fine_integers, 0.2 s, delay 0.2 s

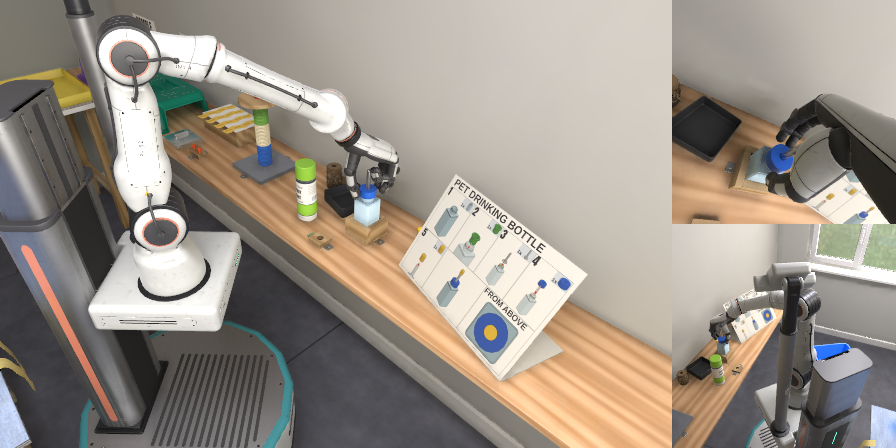R 533 244 155, 0 -1 -100, 86 51 0, 55, tips 21 28 176, 33 104 178, 9 105 178, -14 57 93, -31 56 84. Base. Camera 467 -821 838, -2 80 -60, 100 2 0
53327,24375,15481,15463,27303,-61,5532,2135,2796,17638,3349,10435,17764,904,10480,17783,-1380,5723,9340,-3052,5555,8430,0,0,0

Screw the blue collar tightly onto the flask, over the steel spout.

53276,24357,15491,10870,29542,0,5517,2154,2811,17638,3347,10439,17762,902,10485,17778,-1383,5731,9347,-3044,5563,8387,8,-8,0
